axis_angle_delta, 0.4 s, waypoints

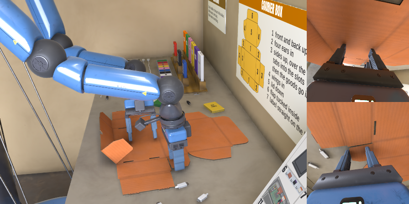R 615 -168 18, 5 8 -100, -33 94 6, 46. L 496 -35 20, 14 -52 -84, 97 25 0, 70. Base. Camera 684 -981 557, -14 91 -40, 99 12 -6

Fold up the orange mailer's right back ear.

right position: -0.2 0.6 0.5; rotation: 0.74 -0.64 -0.20 12.1; gripper: 4.4
left position: 0.1 -0.4 -1.9; rotation: 0.90 -0.43 -0.06 0.3; gripper: 7.0
base: 0.0 0.0 0.0
